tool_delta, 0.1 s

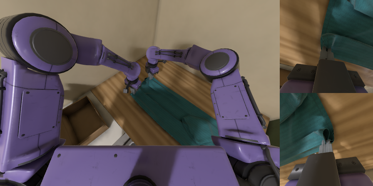R 83 551 489, 0 100 0, -52 0 86, 3. L -42 550 357, 0 100 0, 84 0 -54, 4. Base. Head 0 58. Camera 608, 0 85 53, 100 0 0

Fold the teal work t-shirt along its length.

R498508467500500498497 L505494467501499502496 B500500500
